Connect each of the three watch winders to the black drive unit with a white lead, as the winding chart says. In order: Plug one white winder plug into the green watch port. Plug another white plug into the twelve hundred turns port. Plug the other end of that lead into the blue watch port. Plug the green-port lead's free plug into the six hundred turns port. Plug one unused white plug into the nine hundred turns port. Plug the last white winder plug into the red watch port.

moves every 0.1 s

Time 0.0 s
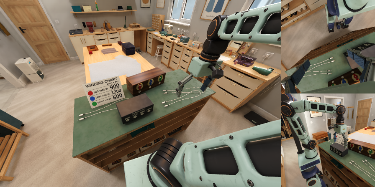C545 R567588337500600500404500474138e552508252

hold
R500499501
R500496503501498499500
R501491507501496497500e490497504
R501485512502494495500e481494509
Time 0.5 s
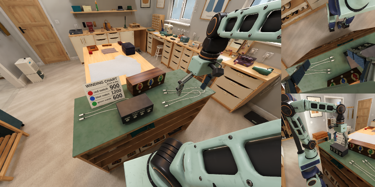C544 R567586339502600501404502471138e550508252

R500481517502492494500e477493512
R499477522502489492500e474493517
R497476528501486491500e471493522
R494477533500483491500e470494528
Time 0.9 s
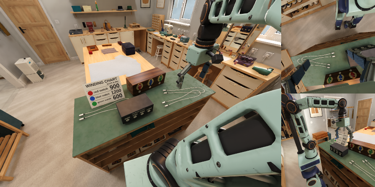C545 R567577346511599504410511459138e539504259

R491481539498480491500e470497535
R489487543497478491500
R487495546496477492500e477503544
R486503549494475495500e482507549
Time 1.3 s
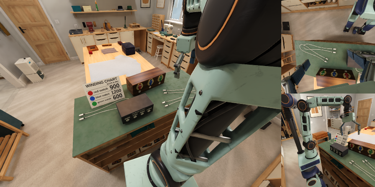C545 R562570366523597506433520429138e527504277

R488513550493475497500e490511552
R489522550493475500500e497514551
R490527547493476502500e504517549
R493531543494476505500e510519545
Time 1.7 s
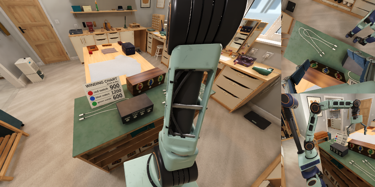C545 R557578388522598502464510407138e525511300

R495534539495478507500e514520540
R497533534496481508500e518521535
R499531529498482508500e520520530
R501527524499485508500e519518522
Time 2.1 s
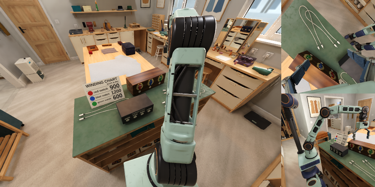C545 R555591402512599499490500400138e532521317

R501522519500488508500e518515518
R502517514501492507500e515512512
R502511509501495505500e510508506
R501505504501497503500
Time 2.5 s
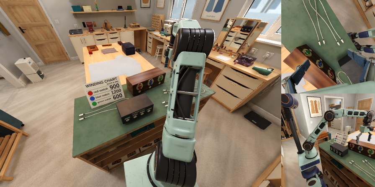C545 R556600410501600499508499400138e538527324

hold
R500501500
hold
hold
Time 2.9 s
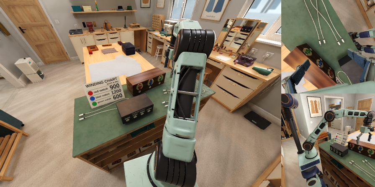C545 R556601410500600500509500400138e539527324

R501510505501500500460
R502521511502500502460
R503534518502500503460
R505541522503500503460
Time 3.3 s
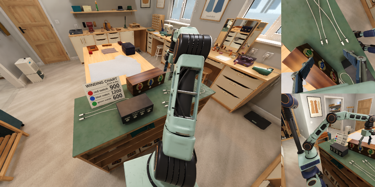C545 R557612416497600502509503400106e541531328

R505546523503500504460
R504546522502500504460
R504545520502500504460
R504545519501500504460
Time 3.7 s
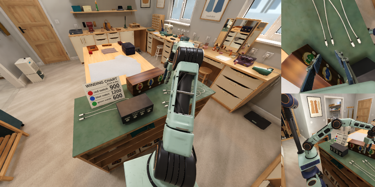C545 R559632425491599504509505401048e546543337

R504543516499500504472
R502542512498499504500
R501534507497500503500
R501523503497500502500
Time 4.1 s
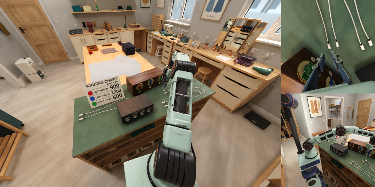C545 R560647429486599500509502400027e549560345

R501512501498500501500
hold
hold
R500500500
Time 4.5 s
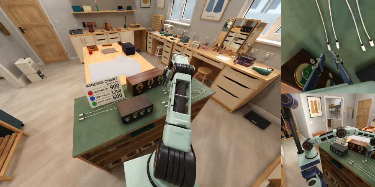C545 R560650429485599498509500400027e550564347

hold
hold
hold
R504506498
R508512495
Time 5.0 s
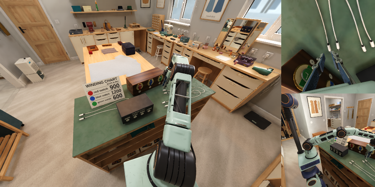C545 R561652429485599498509500400027e550564347

R510516494500501501500
R508515496
R505515497
R503513499
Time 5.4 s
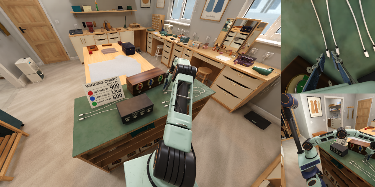C545 R564658427484599499508500400027e553565346

R501507500
hold
hold
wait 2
R500501500
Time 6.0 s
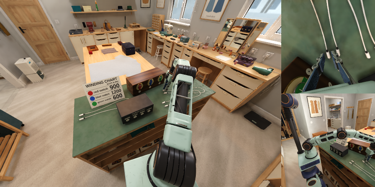C545 R564659427484599499508500400027e553566347

R500503500
R500504500
R500504500
R500503500
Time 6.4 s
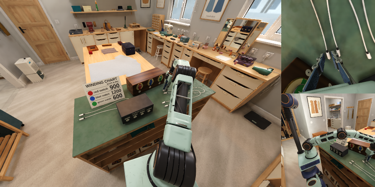C545 R564661427484599499508500400027e553567347

R500504500
R500504500
R500500500
hold
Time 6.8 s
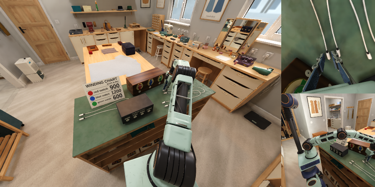C545 R564661427484599499508500400027e553567347

hold
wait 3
R500500500500500500472
hold
hold
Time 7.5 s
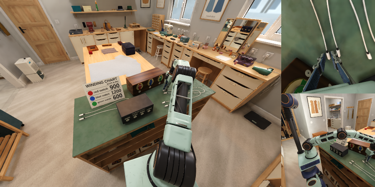C545 R564661427484599499508500400019e553567347

hold
hold
hold
hold
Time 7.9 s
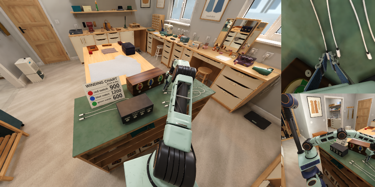C545 R564661427484599499508500400011e553567347

hold
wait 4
R500489500502500499500
R500476500504502499500
R499466501506507499500
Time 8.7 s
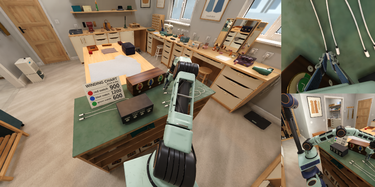C545 R564656427485599502507503400011e553561345

R497467502506512499500
R497474504504516499500
R496483505503518499500
R496490506502518500500
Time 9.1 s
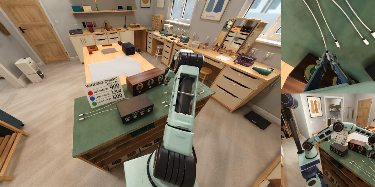C545 R563644429489599513482511402011e549549340

R497493506502518500500
R497495506502518500500
R496497505502518499500
R496499505502518499500
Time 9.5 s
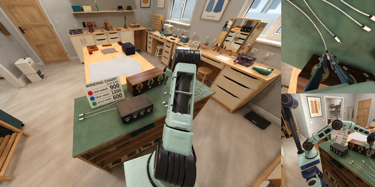C545 R561643431494598518456514411011e545545339

R497499506502519500500
R496501506501519500500
R497502506501518499500
R496504506501518499500
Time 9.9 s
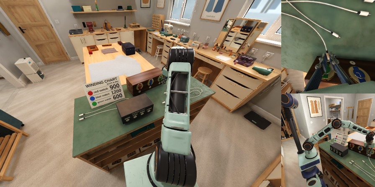C545 R560643434499598521435515425011e540544339

R496507506502518499500
R497514505502517499500
R497520505501516499500
R498522503500510500500
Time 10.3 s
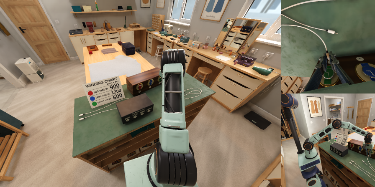C545 R558650436506597522417517447011e534547342

R499520501
R501511500
R500504500501500500500
hold
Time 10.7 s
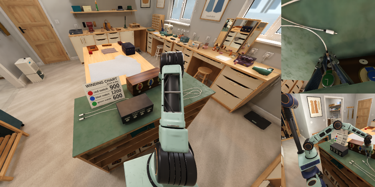C545 R558654436506597523417518448011e533550343

hold
hold
hold
R499499506
R497498511
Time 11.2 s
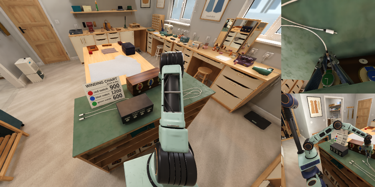C544 R558654438506597523417518448011e533550344

R496499510
R496499507
R496499506
R497500506
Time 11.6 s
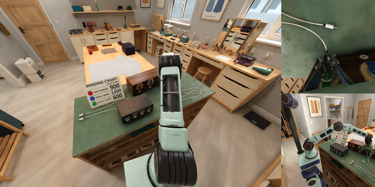C545 R557653441507597522417518448011e533554346

R497500504501500501500
R498499503
hold
hold
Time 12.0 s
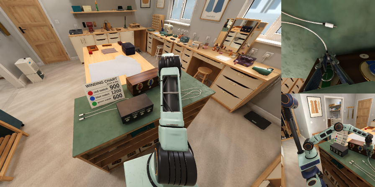C545 R556654442506597523416517448011e533555346

R497499505
R494500509
R493500512
R493500512
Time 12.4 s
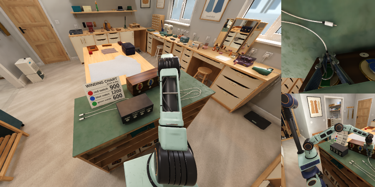C544 R555654443506597522416517448011e533557348

hold
R495500508
hold
hold
R497500504
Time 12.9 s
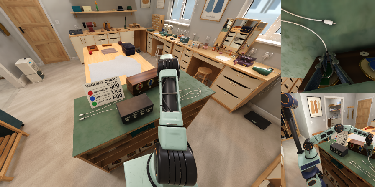C544 R555654444506597522416517448011e532558348

R499500502
R500500500
R501500499
R501500498
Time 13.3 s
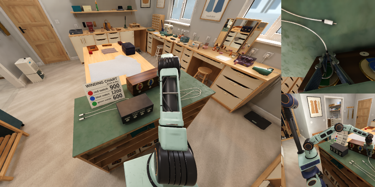C545 R555654444506597523416517448011e533556347

hold
hold
R501500499499500500517
hold
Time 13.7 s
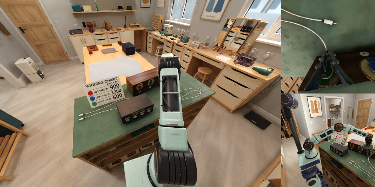C545 R555654443506597523416517448012e533556347

R501500499
hold
R500498499
R499488497
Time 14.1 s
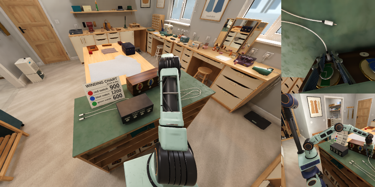C545 R555653443506597523416517448028e533556346

R499476496
R499462496
R499456494500498500500
R500463485499491500500
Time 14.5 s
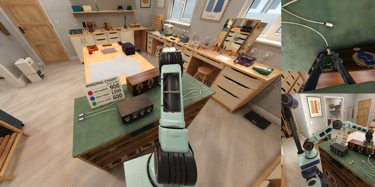C545 R555639441505597523417517447028e532547342

R502476474498485501500
R502488469497482501500
R502494468497481501500e508477481
R501499468497482501500
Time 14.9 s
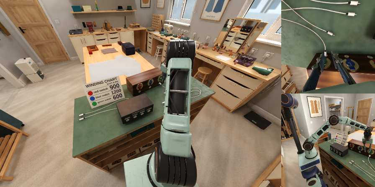C545 R556632429499598521433515427028e536536333

R501501469497482501500
R502502468497481501500
R502502469497482501500
R502503468496481500500
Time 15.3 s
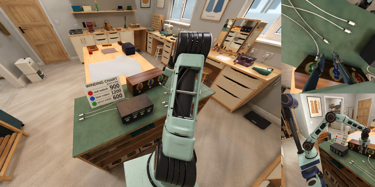C545 R556633415493598517455512411028e540528326

R501504469496481500500
R501504470497482500500
R502505469497482500500
R501505469497482499500
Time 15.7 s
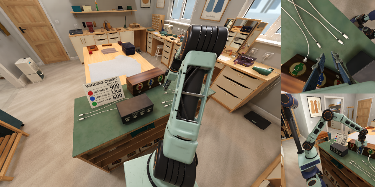C545 R557634401489599510482508402028e544524320

R501506470497481499500
R501506471497482499500
R501508471497482499500
R500511472497482499500
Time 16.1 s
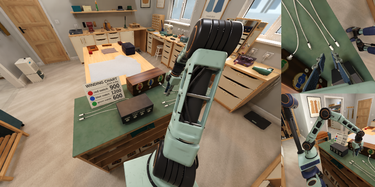C545 R557637388489599503510504401028e545521315

R500513474497482499500
R501516477498482499500
R501520481498484499500
R500521488498488499500
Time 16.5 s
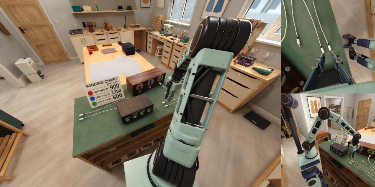C544 R557645378491600498536501407028e547520313

R500519496499492499500
R500511500500496499500
R500504500
R500500500500500500500
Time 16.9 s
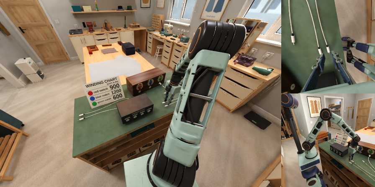C545 R557650377492600496543500410028e548522316

hold
R500500500
hold
hold
hold
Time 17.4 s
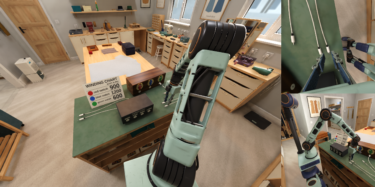C545 R557650377492600496543500410028e548522316

R503507500
R506515500500501500500
R507518501
R504517501500501500500
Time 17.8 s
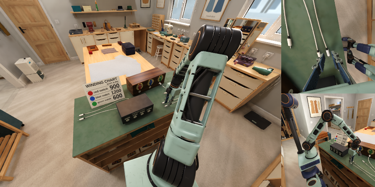C545 R559655377492600496542500409028e550525318

R502514500
R501511500
R500508500
R500508500
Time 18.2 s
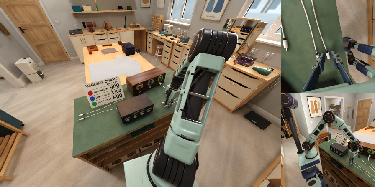C545 R560661377492600496542500409028e551527321

hold
hold
R500500500
hold
hold
R499501500
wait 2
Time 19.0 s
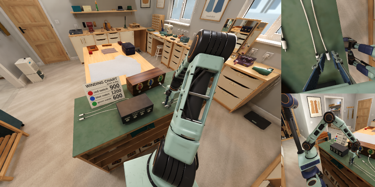C545 R560661377492600496542500409028e551528322

R500501500500500500490
R500500500500500500490
R500500500500500500490
R500500500500500500482
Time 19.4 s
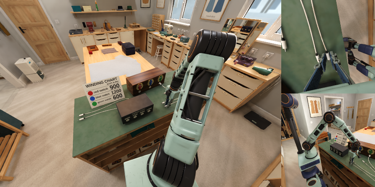C545 R560661377492600496542500409015e551528321

hold
hold
hold
hold
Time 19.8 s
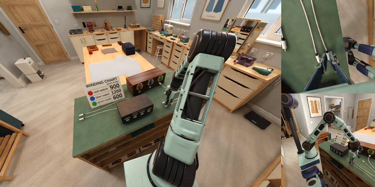C545 R560661377492600496542500409011e551528321

hold
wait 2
R500488500500503500500
R499475499500507500500
R494467495500512500500
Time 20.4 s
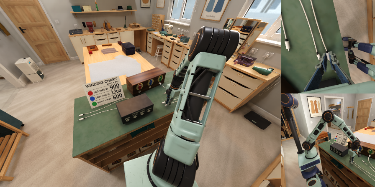C545 R560656377492600497537500407011e550525318

R490466492499516499500
R487469490499518498500
R486473488499519498500
R486478487499518498500
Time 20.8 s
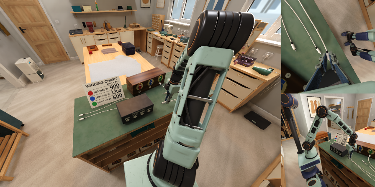C545 R554642373494600499511499401011e542516309

R485480487498518499500
R484482487498519499500
R484483487498519498500
R484484487498518498500
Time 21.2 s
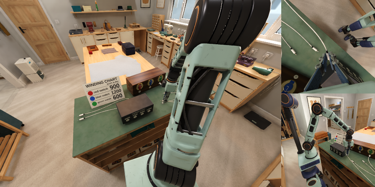C545 R548635368496600499486498401011e535511300

R483485487498519499500
R483487487498519499500
R484487487498518499500
R484488486498518499500
